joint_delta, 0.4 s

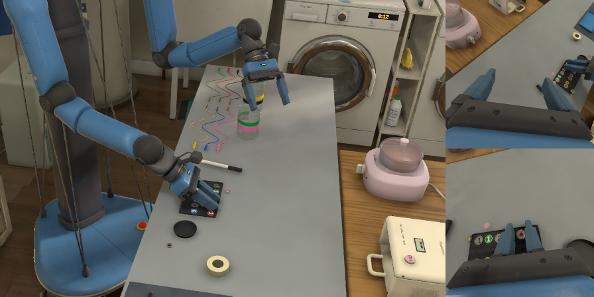R joints -12 9 80 28 -46 142, 618 -27 24, 60 48 -64, 62 -79 0, 24. L joints 17 2 122 27 -85 149, 549 258 190, 67 -26 -69, -36 -93 0, 94. Torso joints 694. Camera 1404 -853 967, -56 61 -56, 71 70 6

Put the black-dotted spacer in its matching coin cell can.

R502498515496488506506
